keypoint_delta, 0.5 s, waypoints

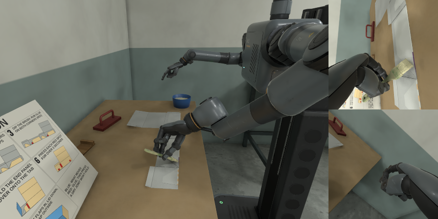R 47 308 1360, -18 98 0, -98 -18 0, 0, tips 35 77 94, 30 110 121, 6 40 65, -13 37 59. L -10 381 559, -49 76 -43, 65 -1 -76, 7, tips 17 -34 123, 24 -58 125, 6 -58 124, -14 -43 56. Base. Camera 440, 0 37 93, 100 1 0

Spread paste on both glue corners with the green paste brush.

R501500500t501500501i500500500m500500500r500500500 L488500511494501506504500495t503481493i499512496m500508496r500500500 B500500500
